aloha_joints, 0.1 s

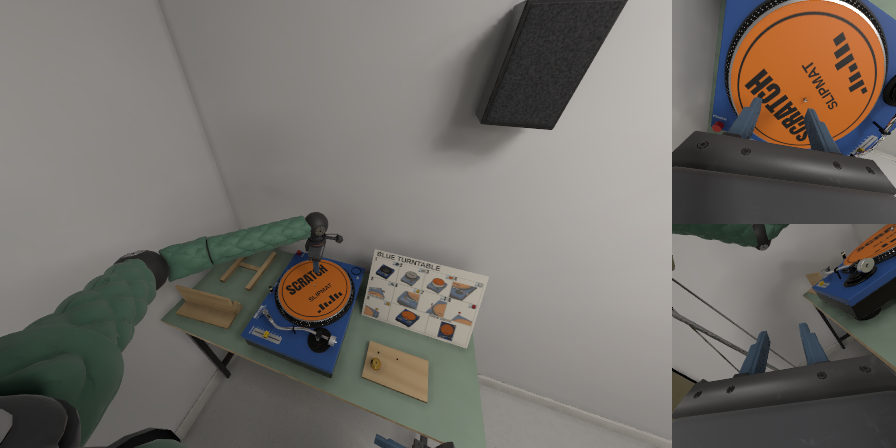R joints -47 28 -13 130 -70 49 99, 225 -68 202, 24 97 0, 88 -22 -43, 42. L joints 54 41 -72 100 63 -88 -35, 741 184 217, 0 1 -100, -100 0 0, 60. Torso joints 934. Base. Head 9 39. Camera 142 14 925, 77 12 -63, 16 -99 0
[0.948, 0.722, -1.257, 1.753, 1.095, -1.539, -0.605, 0.55, -0.814, 0.495, -0.235, 2.263, -1.224, 0.857, 1.722, 0.38, 0.934, 0.000, 0.000, 0.000, 0.160, 0.674]

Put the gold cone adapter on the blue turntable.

[0.922, 0.697, -1.262, 1.827, 1.072, -1.571, -0.473, 0.55, -0.814, 0.495, -0.235, 2.263, -1.224, 0.857, 1.722, 0.38, 0.934, 0.000, 0.000, 0.000, 0.158, 0.674]
